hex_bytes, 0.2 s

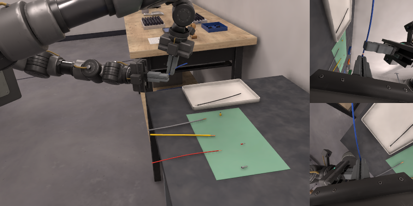R 28 360 936, -24 97 10, 89 26 -37, 2. L 5 370 899, 92 0 -38, 0 -100 0, 2. Camera 494, -4 46 89, 100 8 0

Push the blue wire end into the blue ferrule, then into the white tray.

800800800800800800FFF80D7FF800800800800F4E
